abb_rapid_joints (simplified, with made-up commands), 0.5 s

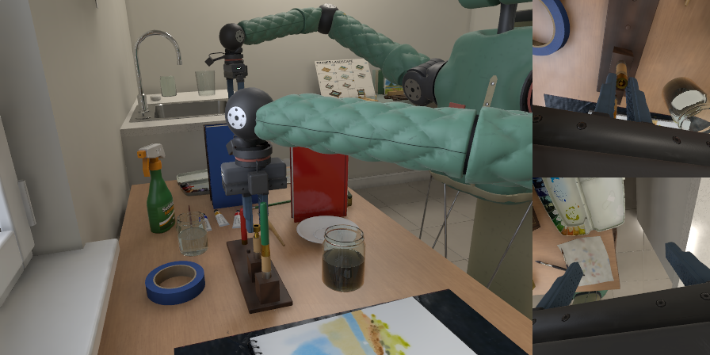R joints -17 117 18 107 115 -81 23, 659 -555 268, 0 0 -100, 0 -100 0, 110. L joints 89 37 -85 91 -91 94 135, 860 161 124, 0 0 -100, -99 14 0, 15. Torso joints 495. Base. Camera 1076 780 439, -34 -88 -32, -93 38 -4
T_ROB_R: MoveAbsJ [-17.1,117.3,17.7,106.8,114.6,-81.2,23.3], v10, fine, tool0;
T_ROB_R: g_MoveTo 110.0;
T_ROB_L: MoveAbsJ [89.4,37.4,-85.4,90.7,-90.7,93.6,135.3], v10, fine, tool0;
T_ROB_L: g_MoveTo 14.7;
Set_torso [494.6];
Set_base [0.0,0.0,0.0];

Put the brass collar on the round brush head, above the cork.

T_ROB_R: MoveAbsJ [-16.8,117.5,17.8,106.6,114.8,-81.5,23.2], v10, fine, tool0;
T_ROB_L: MoveAbsJ [90.1,37.4,-87.1,90.7,-90.2,92.3,135.3], v30, fine, tool0;
T_ROB_L: g_MoveTo 9.4;
Set_torso [489.7];
